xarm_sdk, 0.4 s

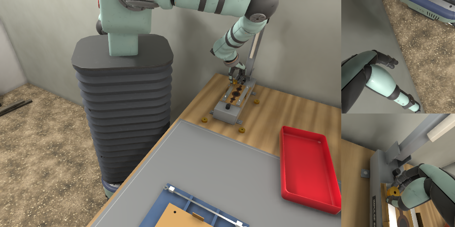R 451 -97 840, 0 0 -100, 98 19 0, 16, tips 14 25 104, 20 54 104, 4 53 104. L -103 383 500, -68 30 -67, -70 0 71, 81, tips 13 10 103, 18 -89 104, 3 -89 105. Base. Camera -2 -906 1366, 15 75 -64, 98 -17 3
right.set_servo_cartesian([450.5, -97.2, 839.9, -179.9, 0.2, 101.0])
right.set_gripper_position(170)
right.move_thumb(14.2, 24.9, 104.1)
right.move_index(19.9, 54.1, 104.4)
right.move_middle(4.5, 53.1, 104.3)
left.set_servo_cartesian([-102.6, 383.1, 500.1, 133.1, 12.3, -102.5])
left.set_gripper_position(850)
left.move_thumb(12.7, 10.3, 103.3)
left.move_index(17.8, -89.0, 104.3)
left.move_middle(3.4, -89.5, 105.3)
base.move(0.0, 0.0, 0.0)

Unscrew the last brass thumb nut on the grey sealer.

right.set_servo_cartesian([451.7, -96.5, 840.5, -180.1, -0.2, 155.8])
right.set_gripper_position(12)
right.move_thumb(13.8, 43.9, 97.6)
right.move_index(18.8, 45.7, 102.4)
right.move_middle(4.5, 45.8, 101.4)
left.set_servo_cartesian([-102.4, 383.0, 500.1, 133.0, 12.3, -102.5])
base.move(0.2, 0.0, 0.0)
